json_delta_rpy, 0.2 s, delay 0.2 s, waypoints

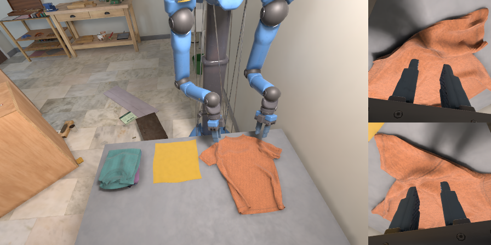R 405 -74 887, 37 12 -92, -83 48 -28, 34. L 402 169 886, 37 -12 -92, 84 46 27, 34. Base. Camera 966 -244 1643, -68 0 -73, 7 100 -6

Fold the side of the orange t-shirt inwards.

{"right": {"position": {"x": 23.6, "y": -21.6, "z": -5.0}, "rotation": {"roll": 1.9, "pitch": 7.7, "yaw": -14.4}}, "left": {"position": {"x": 21.3, "y": 18.6, "z": 0.0}, "rotation": {"roll": -1.3, "pitch": 7.8, "yaw": 14.5}}, "base": {"forward": -0.2, "left": 0.0, "turn_left": 0.0}}
